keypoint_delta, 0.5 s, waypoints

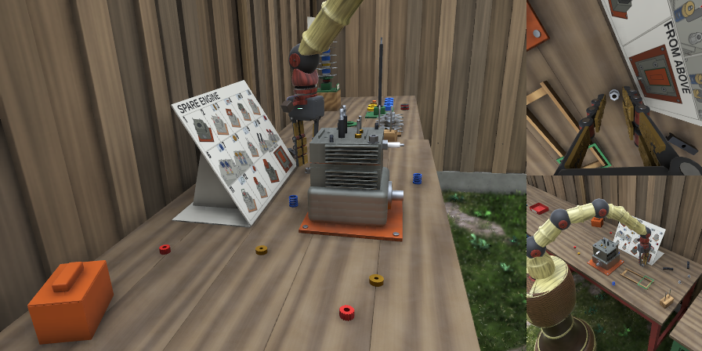R 106 339 1094, 0 100 0, -76 1 65, 30. Base. Camera 381, -2 33 94, 100 7 0

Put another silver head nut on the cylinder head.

R500519500501500500500500498 B500500500
